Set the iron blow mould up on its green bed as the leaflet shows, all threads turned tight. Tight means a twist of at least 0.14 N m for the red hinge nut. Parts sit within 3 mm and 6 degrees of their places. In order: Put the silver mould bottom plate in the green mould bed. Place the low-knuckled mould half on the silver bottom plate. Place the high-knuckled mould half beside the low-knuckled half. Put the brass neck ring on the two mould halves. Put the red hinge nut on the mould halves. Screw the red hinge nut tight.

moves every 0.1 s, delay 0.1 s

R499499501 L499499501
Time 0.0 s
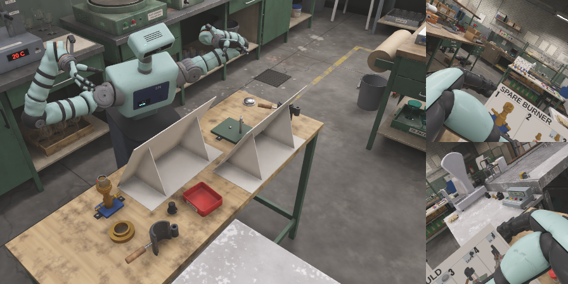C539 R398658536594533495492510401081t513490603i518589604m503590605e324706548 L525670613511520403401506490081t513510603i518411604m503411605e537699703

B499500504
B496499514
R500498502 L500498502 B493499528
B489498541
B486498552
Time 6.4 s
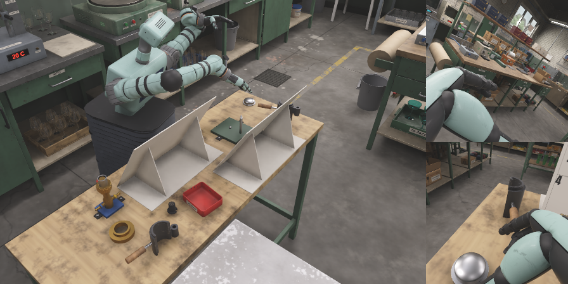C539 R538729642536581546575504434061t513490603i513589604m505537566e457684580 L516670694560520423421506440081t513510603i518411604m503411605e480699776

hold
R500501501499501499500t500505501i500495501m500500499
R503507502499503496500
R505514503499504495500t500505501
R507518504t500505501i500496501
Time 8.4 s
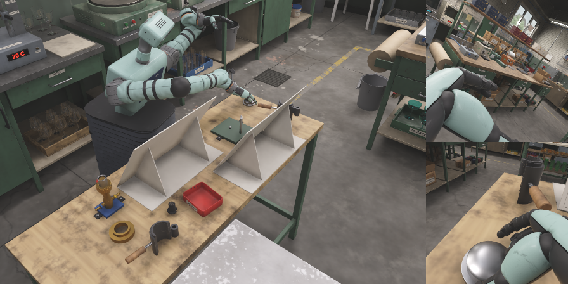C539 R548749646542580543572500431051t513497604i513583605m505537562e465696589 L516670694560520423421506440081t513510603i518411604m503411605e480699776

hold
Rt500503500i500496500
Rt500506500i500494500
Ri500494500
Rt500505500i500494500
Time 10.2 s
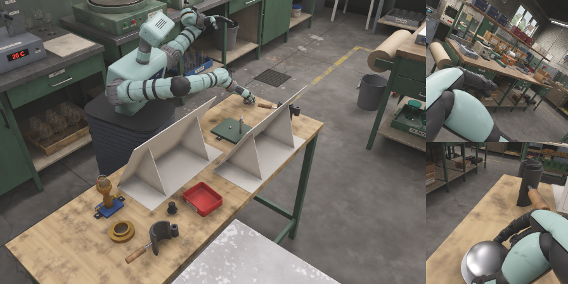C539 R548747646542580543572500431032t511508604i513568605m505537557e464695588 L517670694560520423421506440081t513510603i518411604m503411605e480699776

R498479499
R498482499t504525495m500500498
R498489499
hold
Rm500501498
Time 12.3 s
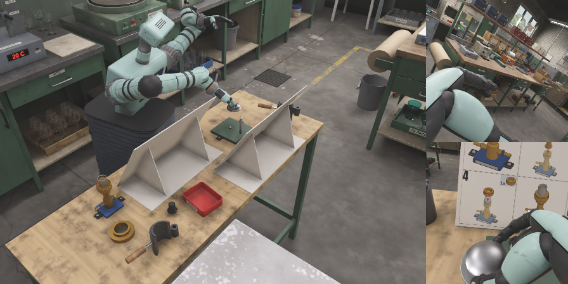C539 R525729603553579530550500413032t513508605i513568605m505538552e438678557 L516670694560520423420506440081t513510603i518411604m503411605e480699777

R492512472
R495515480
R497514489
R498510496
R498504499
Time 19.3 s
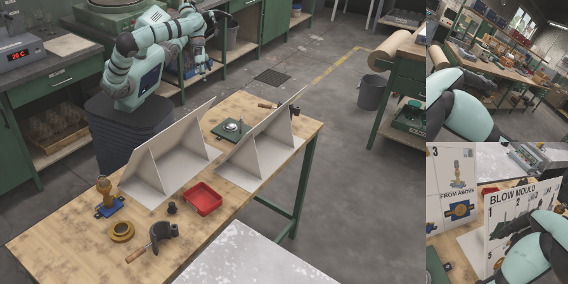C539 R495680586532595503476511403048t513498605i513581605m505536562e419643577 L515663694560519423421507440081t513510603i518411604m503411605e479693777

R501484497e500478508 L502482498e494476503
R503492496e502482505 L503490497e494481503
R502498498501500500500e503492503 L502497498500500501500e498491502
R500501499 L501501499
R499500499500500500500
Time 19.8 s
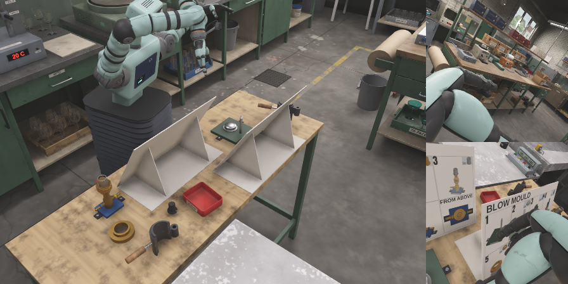C539 R496674586531595503476511404048t513498605i513581605m505536562e418632581 L516656694560519423421506440081t513510603i518411604m503411605e476682779

hold
hold
B500499500
B500494502
B500485505
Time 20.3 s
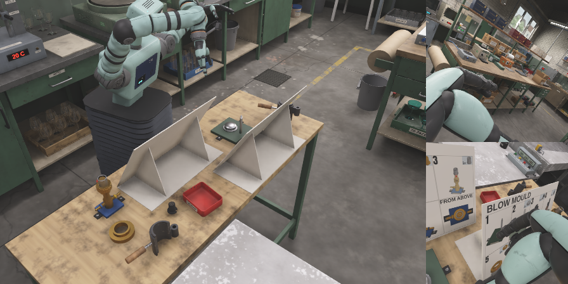C539 R496673585531595503476511404048t513498605i513581605m505536562e418633581 L516656694560519423421506440081t513510603i518411604m503411605e476683778

B499476509
B499468511
B499460514
B499452517
B499446519
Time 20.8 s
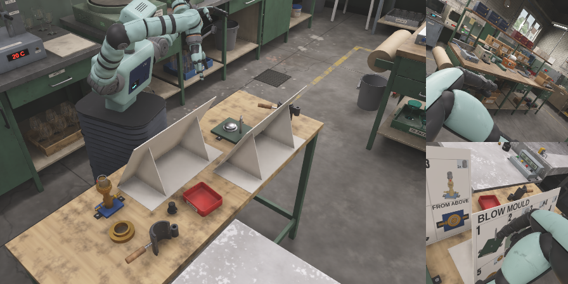C539 R492673576531595504479511403048t513498605i513581605m505536562e414633568 L509656685563520425423506437081t513510603i518411604m503411605e465682768

B499441520
B499438521
B499435523
B500433523
B500432523
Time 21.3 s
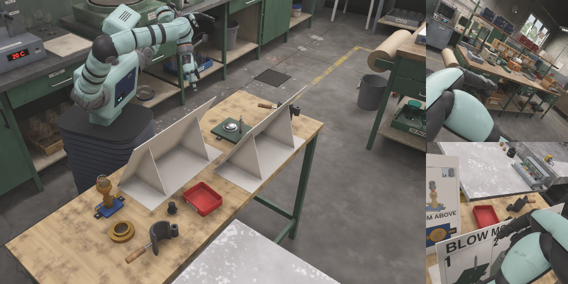C539 R485673552530595507488511401048t513498605i513581605m505536562e408633541 L491656662570520431429506430081t513510603i518411604m503411605e443682744

B499434523
B499436522
B499440521
B499445519
B499451517
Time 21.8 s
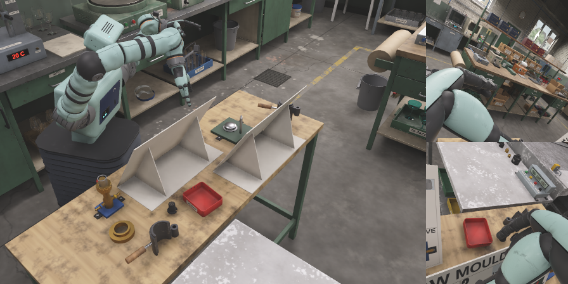C539 R479674528530595510497511401048t513498605i513581605m505536562e405633511 L477656638575520437435506424081t513510603i518411604m503411605e421683716

L499499502 B499458515
B500465512
B500473509
B499483506
B499492503
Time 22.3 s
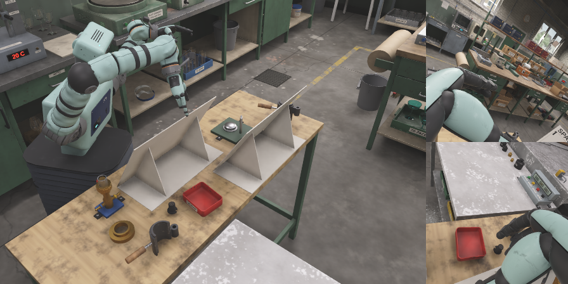C539 R478674515529595511501511401048t513498605i513581605m505536562e404633492 L470656625578520441439506421081t513510603i518411604m503411605e409683697

hold
hold
hold
hold
hold
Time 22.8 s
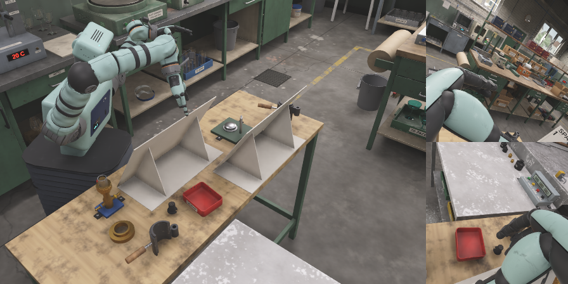C539 R478673515529595511502511401048t513498605i513581605m505536562e403633490 L469656625578519441439506421081t513510603i518411604m503411605e408683696

hold
hold
hold
hold
hold
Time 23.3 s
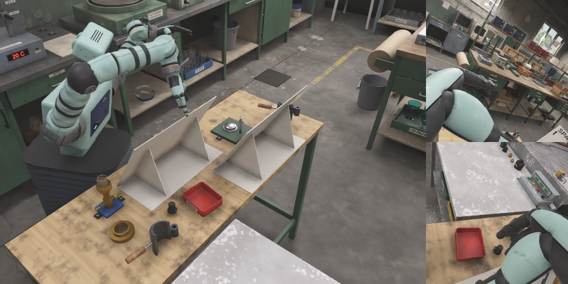C539 R477673515529595511502511401048t513498605i513581605m505536562e403633490 L469656625578520441439506421081t513510603i518411604m503411605e408683696

Rt500499500m500500502
Rt500497500i501503500m499502513
Rt500494499i503506499m498514531
Rt500493499i504507499m498540539
Rt500494499i504505499m499549529
Rm500536512
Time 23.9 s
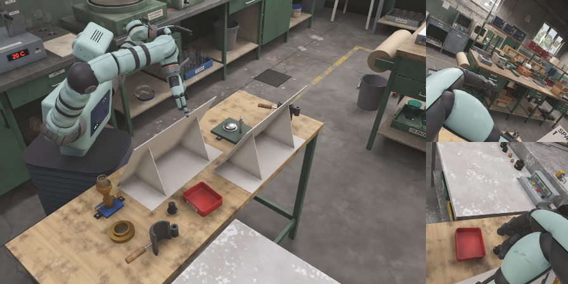C539 R477673515529595511502511401069t513492604i516588604m503559600e403633490 L469656625578520441439506421081t513510603i518411604m503411605e408683696

Rm500520501
Rm500508500
Rm500505500
hold
Rt500506501i500499500m500499499
R498500497500503501500t500511501i500493500m500493499
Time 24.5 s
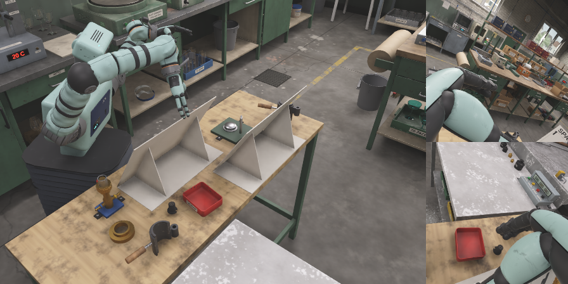C539 R477673515529595511502511401081t513490603i518587605m503589606e403633490 L469656625578520441439506421081t513510603i518411604m503411605e408683696

R496501495499508503500t500515501i500489500m500488500e508504503
R493505488499512504500t500513500m500487500e508505501
R491509480500515505500t500512500i500491499m500487500e505504499
R489513471500519506500t500513500i500488500m500488500
R486516462501521506500t500508500i500487500m500488500
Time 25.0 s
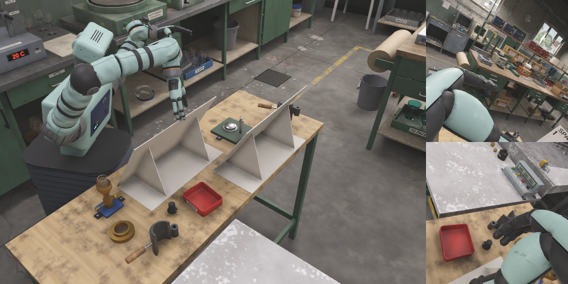C539 R475676510525597506484510402055t513507605i518575605m503575605e405634490 L469656625578520441439506421081t513510603i518411604m503411605e408683696

R484519456502522505500t500506500i500495500m500495500
R484520452502523504500i500496500m500495500
R485520450502524504500t500505499i500496499m500498499
R485520449503524503500t500499500i500499500m500499500
R485521449503524502500t500505499i500496500m500498500
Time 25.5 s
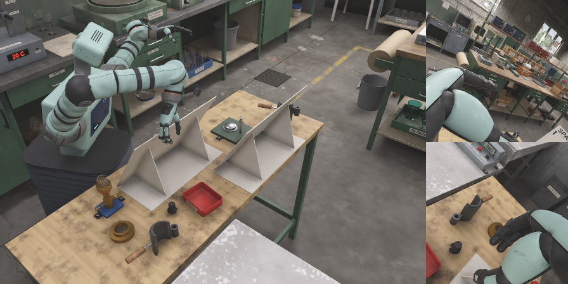C539 R467687485517599501443510418034t513517604i518563605m503563605e403638479 L469656625578520441439506421081t513510603i518411604m503411605e408683696

R485520449503524502500t501516496i500490498m500494499
R486520449503525501500t500501500i500499500m500500501
R487519450503526500500t500495501i500503501m500500501
R486520450503527499500m500502501
R487520450503527499500e498527474
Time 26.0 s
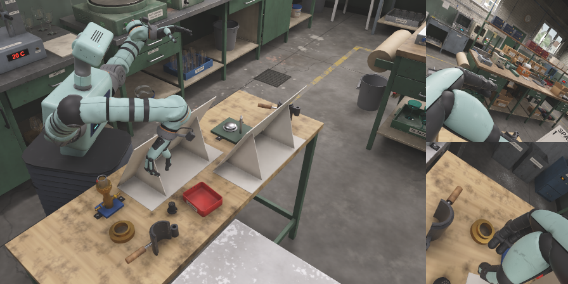C539 R459699457515599500412513455026t513522604i518559605m503561605e400646465 L469656625578520441439506421081t513510603i518411604m503411605e408683696

R488519454503528498500i500501500
R489518459502528498500
R491515469502525498500
R494512480501523497500
R496513488500518498500
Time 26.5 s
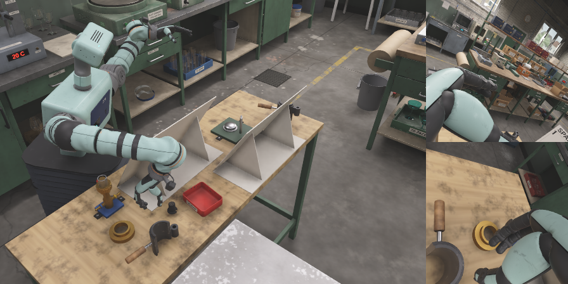C539 R453711433517598498402517507032t513517604i518561606m503562606e399659453 L469656624578520441439506421081t513510603i518411604m503411605e408683696

R497515494500512498500
R498515498500507499500
R499513500
R499507501
R498501501
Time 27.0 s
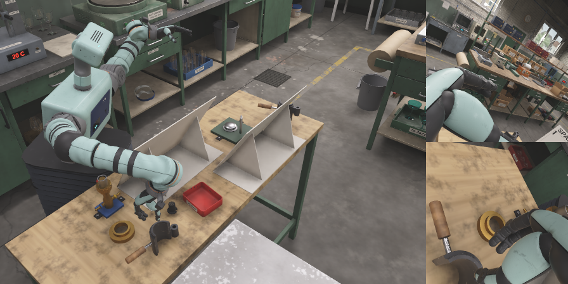C539 R452718429519598494406519528032t513517604i518562606m503562606e398665450 L469656624578520441439506421081t513510603i518411604m503411605e408683696

hold
R499498501500500499500
hold
R499499500
hold
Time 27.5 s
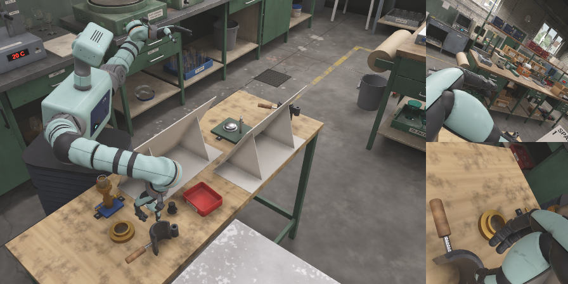C539 R452720430519598494406520527032t513517604i518562606m503562606e398665449 L469656624578520441439506421081t513510603i518411604m503411605e408683696

hold
R498506501
R497514501
R496520501
R496523502
R497522501500500501500
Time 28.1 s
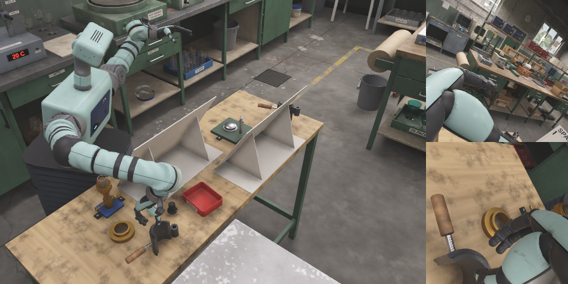C539 R451726430519598494406520527032t513517604i518562606m503562606e397668447 L469656624578520441439506421081t513510603i518411604m503411605e408683696

R498518501
R499514501
R499509500
R499504500
hold
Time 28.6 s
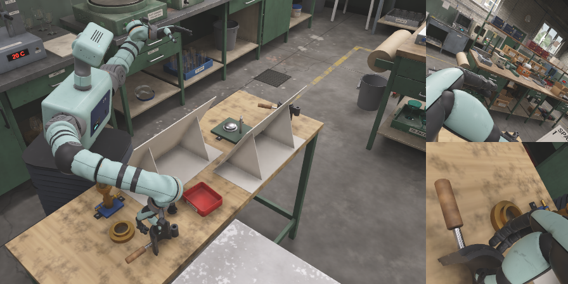C539 R451736430518598494406519527032t513517604i518562606m503562606e398672446 L469656624578520441439506421081t513510603i518411604m503411605e408683696

hold
Rt500503500i500496500m500497500
Rt500505500i500494500m500494500
hold
Rt500504500i500494500m500494500
Rt500504500i500494500m500494500
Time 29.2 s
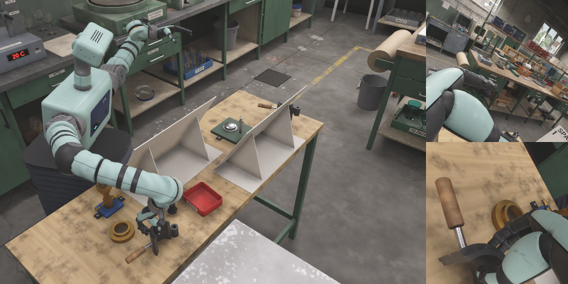C539 R451737430518598494406519527023t513521604i518557606m503557606e398673446 L469656624578520441439506421081t513510603i518411604m503411605e408683696

Rt500504500i500494500m500494500
Rt500504500i500494500m500494500
Rt500504500i500494500m500494500
Rt499504500i500494500m500494500
Rt499505500i500499499m500499499
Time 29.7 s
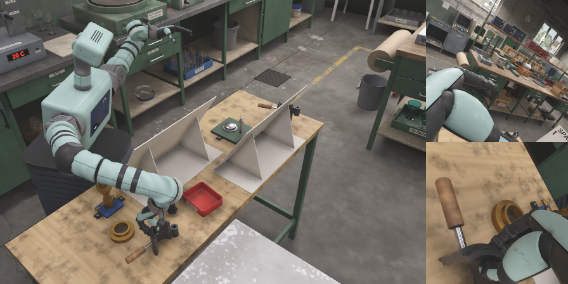C539 R451737430518598494406519527010t513526605i518549606m503549606e398673446 L469656624578520441439506421081t513510603i518411604m503411605e408683696

Rt500508498i499493497m500496498
Rt502522491i498484493m501492495
Rt505533482i498476488m501487493
Rt505534480i499474486m501486492
Rt505535480i501474486m500485493
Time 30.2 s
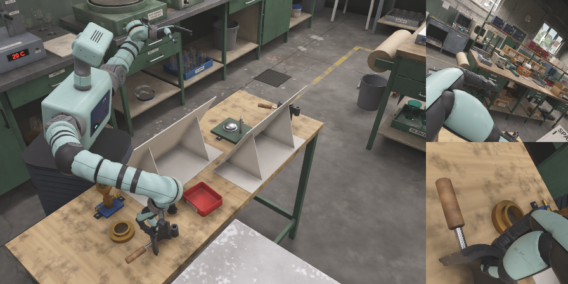C539 R451737430518598494406519527006t513529604i515547605m504548605e398673446 L469656624578520441439506421081t513510603i518411604m503411605e408683696

R499496501500500499500t505534480
R499493500
R499490500t504535479m496485492
R498486501
R497482502
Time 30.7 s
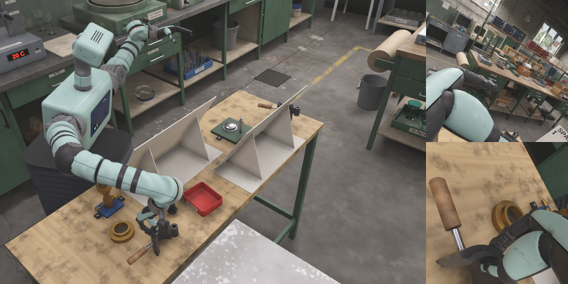C539 R451736430518598495406519527005t513529604i518546605m508547606e398672446 L469656624578520441439506421081t513510603i518411604m503411605e408683696

R497478503
R498478502
R499482502
R499489502
R499493501
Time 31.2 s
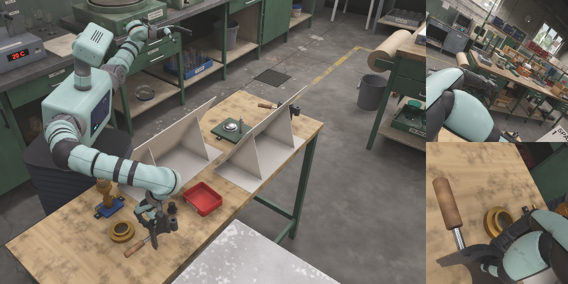C539 R451728430519598495406519527005t513529604i517546606m506547606e396669447 L469656624578520441439506421081t513510603i518411604m503411605e408683696

hold
hold
hold
Rt506535479i498475486m498485491
R498495503
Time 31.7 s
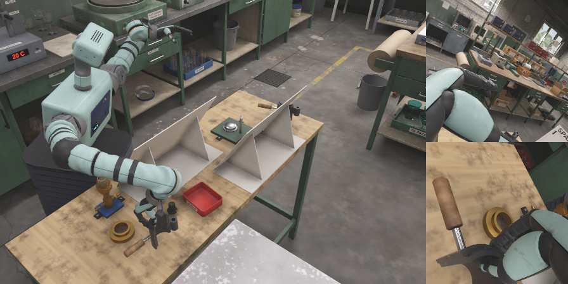C539 R451727430518598495406519527005t513529604i517546606m506547606e397668447 L469656624578520441439506421081t513510603i518411604m503411605e408683696

hold
Rm500486492
R499495502m500487493
hold
hold
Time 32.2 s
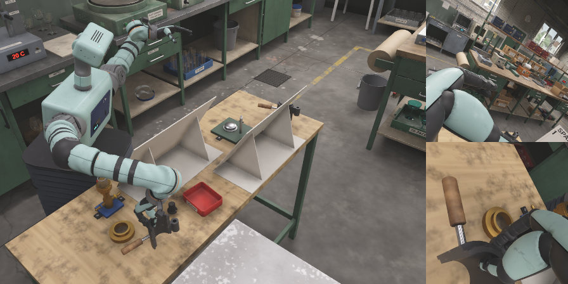C539 R451727430518598495406519527005t515529604i518546606m505546605e397668447 L469656624578520441439506421081t513510603i518411604m503411605e408683696

R498493502500503500500t503535480m496485491
R498491503500505500500
R498488505500507499500
R498485506499510499500i497475486m499487492
R497482509499512500500m499488493
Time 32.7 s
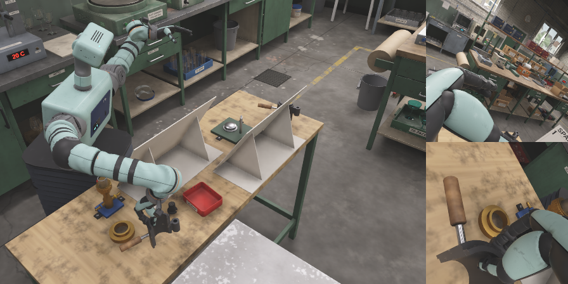C539 R451725431518598494408519534005t516529604i518546606m505545605e396668447 L469656624578520441439506421081t513510603i518411604m503411605e408683696

R497479513500513500500
R498475517500515499500
R498471520500517500500t502536479m497485491
R497468523500517500500
R497466526500517500500i497476486m498486492
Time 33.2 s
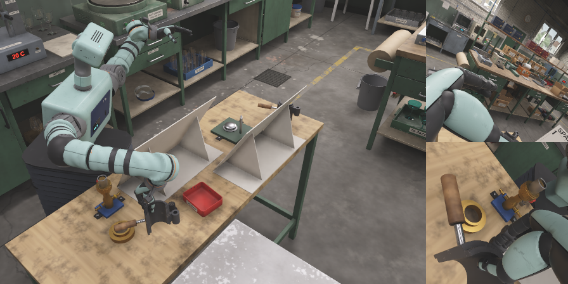C539 R451715438515598489421519558005t516529604i519546606m506546605e394665447 L469656624578520441439506421081t513510603i518411604m503411605e408683696

R498463528500517500500m501490495
R499462529500518500500
R499460531500518499500
R500458532500517499500
R500457533500517500500
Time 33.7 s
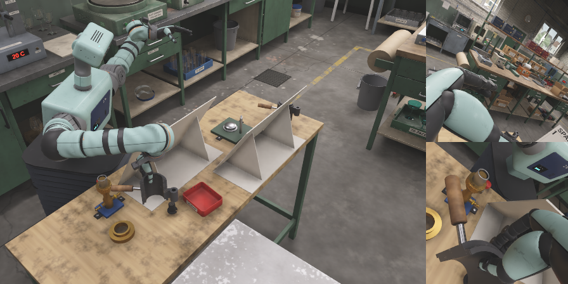C539 R451697452511598485445519581004t515529604i518546606m503545605e390661448 L469656624578520441439506421081t513510603i518411604m503411605e408683696

R501457533501516500500
R502457533500516500500
R503456533500515500500t502535479i497475486
R504457533500514499500
R504459533500514499500
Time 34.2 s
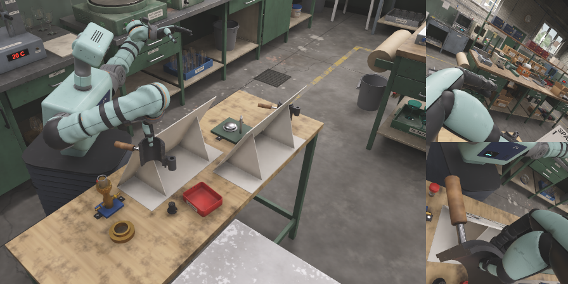C539 R453674470505598483472518594005t515529604i518546606m503545605e393654453 L469656624578520441439506421081t513510603i518411604m503411605e408683696

R504463530500513500500e510486519
R505469527500512500500e510488518
R505479523500511499500e508492514
R504489518500509499500e506498508
R503499510500506500500e503504501
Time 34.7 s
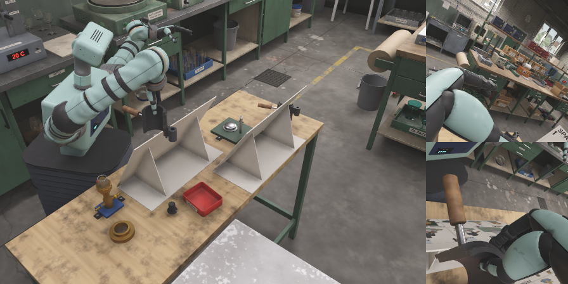C539 R456658485501598482496518598005t515529604i519546606m503545605e398647462 L469656625578520441439506421081t513510603i518411604m503411605e408683696

R501506505500504500500e500506496
R498504502t501535480e498505497
R497500500e499502500
Re500499502
hold
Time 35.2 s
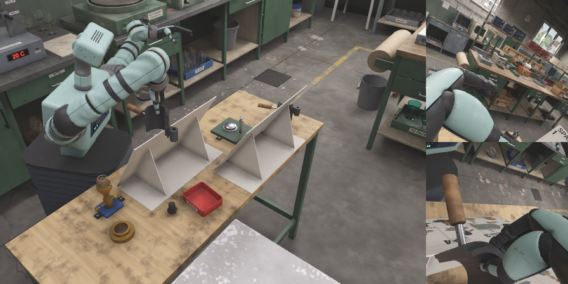C539 R458661488500599483503517599005t514529604i519546606m503546605e398649460 L469656624578520441439506421081t513510603i518411604m503411605e408683696

hold
B501503499
B502508497
B504513495
B505518493
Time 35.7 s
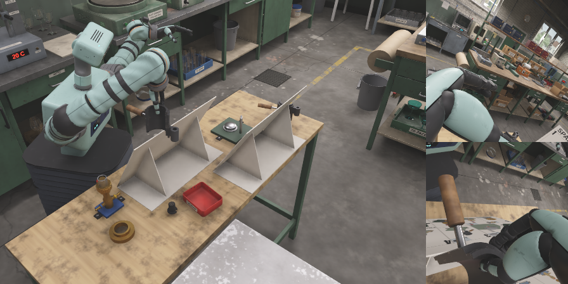C539 R458661488500599483503517599005t514529604i519546606m503546606e398649462 L470656624578520441439506421081t513510603i518411604m503411605e409683697

B507524490
B508530488
B510534487
B511538485
B513543483
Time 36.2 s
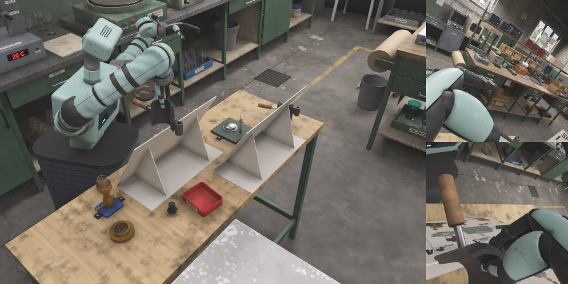C539 R461661498500599483507517598005t514529604i519546606m503546606e401649473 L479656634576520438436506424081t513510603i518411604m503411605e421683708

B514548481
B515551479
B516554478
B517558477
B518561476
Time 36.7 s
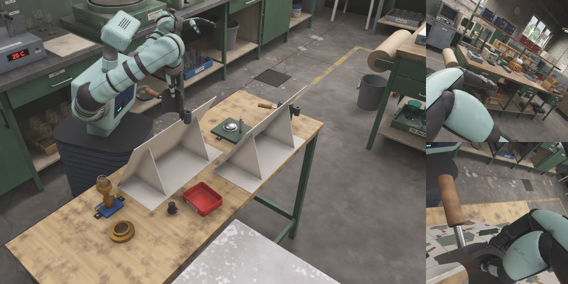C539 R469661514498599483515517597005t514529604i519546606m503546606e407649494 L497656649571520432430506429081t513510603i518411604m503411605e444683727

B519563475
B520565474
B520566474
B520568474
B521569473
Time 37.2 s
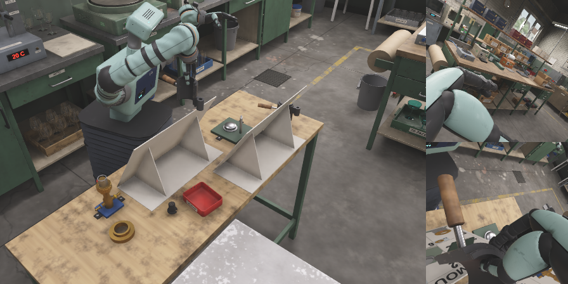C539 R481661536497599483524517595005t514529604i519546606m503546606e417649522 L522656667564520425423506436081t513510603i518411604m503411605e477682750

B521569472
B521568473
B521567473
B520567473
B519566474
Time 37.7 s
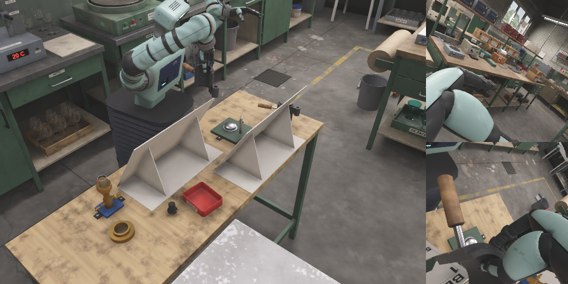C539 R497660557495599484534517592005t514529604i519546606m503546606e431649550 L551656683555520419417506445081t513510603i518411604m503411605e516682770

B519563475
B519561476
B517559477
B516555478
B516552479
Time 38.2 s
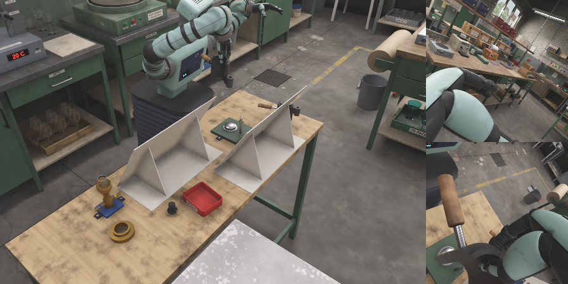C539 R512661576493599484543517589005t514529604i519546606m503546606e446649575 L579656695547520414412506453081t513510603i518411604m503411605e552683786

B515548481
B513544483
B511540484
B510535486
B509530488
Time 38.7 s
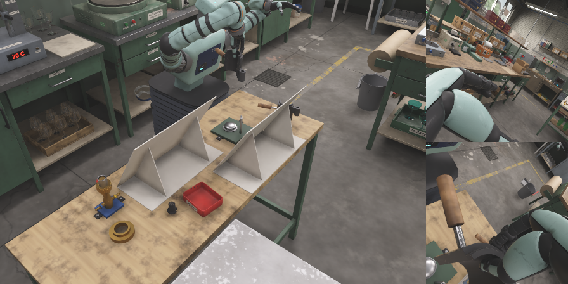C539 R524661587492599485549517586005t514529604i519546606m503546606e459649592 L599656702541520411409506459081t513510603i518411604m503411605e580683794

B507526490
B506520492
B504514494
B502509496
hold
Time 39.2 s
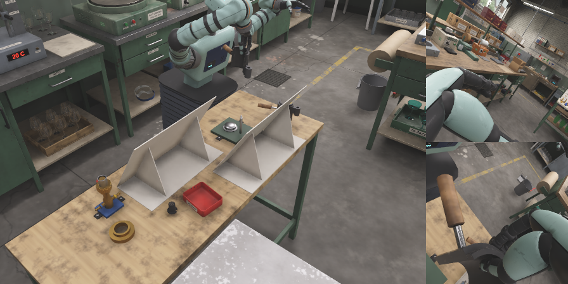C539 R532660594491598485552517583005t514529604i519546606m503546606e466649600 L611656706538520409407506463081t513510603i518411604m503411605e594682798

Rm501488493
hold
hold
Rm498486493
hold
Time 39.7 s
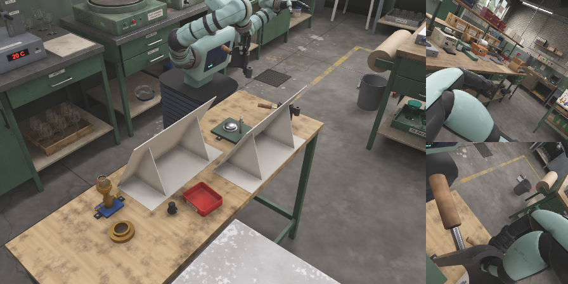C539 R532661594492599485553517583005t513529604i519546606m507547606e466649600 L611656705537520409407506463081t513510603i518411604m503411605e595683798

Ri496477487m497485492
Rt505535480m496484491
hold
Rm500485492
hold
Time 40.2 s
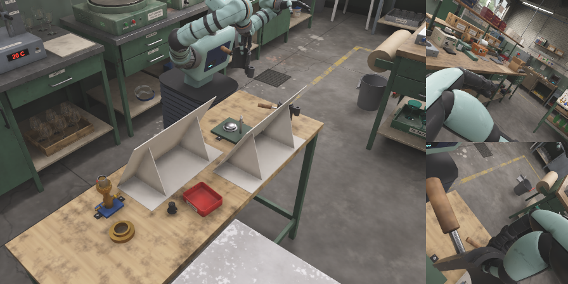C539 R532661594492599485553517583005t511529604i519545605m503547606e467649600 L611656705537520409407506463081t513510603i518411604m503411605e595683798

R499497501
R498500499
R497510499500499500500
R496521500
R495531501499499500500t507535480
